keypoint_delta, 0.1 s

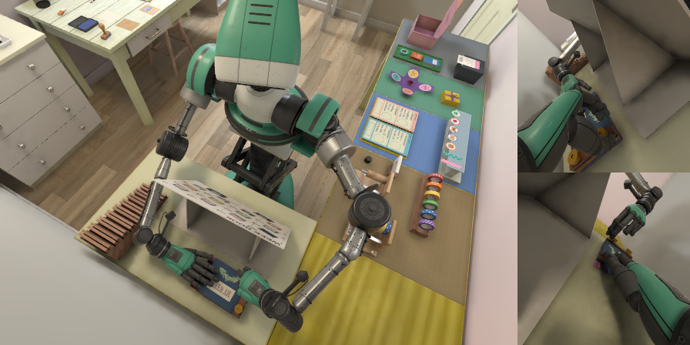R -163 965 163, 35 92 -15, 81 -38 -44, 30, tips 55 104 75, 27 144 97, 4 154 102, -17 144 97, -40 123 85. L 26 886 105, -5 99 12, 78 12 -62, 32, tips 15 -23 125, 24 -70 125, 6 -70 125, -10 -40 66, -21 -39 60. Base. Camera 1739, 5 87 49, 100 -5 0

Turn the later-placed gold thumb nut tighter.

R507515497497498508474515521t500500500i498498503m499478518r505489511l500500500 L498500498499502492498500505t500499500i500500500m500500500r500500500l501500500 B500500500
